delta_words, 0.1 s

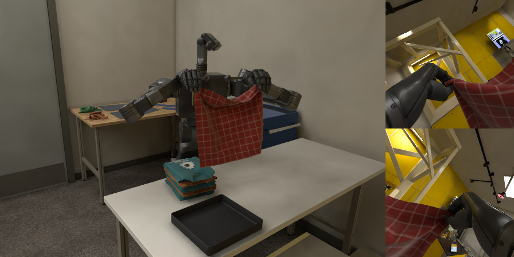R 25 190 1188, 17 56 -81, 12 -83 -55, 0, tips 15 42 123, 21 55 125, 4 49 126, -12 47 122, -28 49 109. L 296 190 1245, 18 56 -81, -12 83 55, 0, tips 16 -47 121, 22 -58 126, 5 -54 124, -13 -52 122, -27 -54 109. Base. Camera 1482, 0 29 96, 100 -2 0

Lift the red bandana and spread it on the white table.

R right 1 near 1t501514495i499491497m500495497r500501500 L right 1 near 1 tipaway 0t501488495i498513495m499502499r500500500l500500500 B495504568
